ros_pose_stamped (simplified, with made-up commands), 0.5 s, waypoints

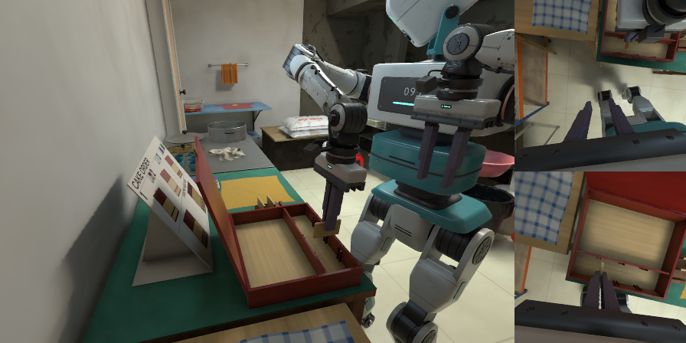R 443 36 898, 7 -3 -100, -17 -99 1, 5. L 270 160 1029, 0 0 -100, 0 -100 0, 40. Base. Camera 844 429 1260, -43 -82 -38, -88 48 -2
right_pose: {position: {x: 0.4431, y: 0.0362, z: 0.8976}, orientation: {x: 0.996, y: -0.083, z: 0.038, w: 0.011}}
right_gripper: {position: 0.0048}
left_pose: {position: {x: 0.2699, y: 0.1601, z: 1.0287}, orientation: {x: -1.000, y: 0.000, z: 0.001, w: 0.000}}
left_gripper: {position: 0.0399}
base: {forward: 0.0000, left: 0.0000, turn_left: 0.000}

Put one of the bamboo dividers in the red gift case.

right_pose: {position: {x: 0.4464, y: 0.0458, z: 0.8767}, orientation: {x: 0.990, y: -0.134, z: 0.043, w: 0.009}}
right_gripper: {position: 0.0003}
left_pose: {position: {x: 0.2699, y: 0.1600, z: 1.0285}, orientation: {x: -1.000, y: 0.000, z: 0.001, w: 0.000}}
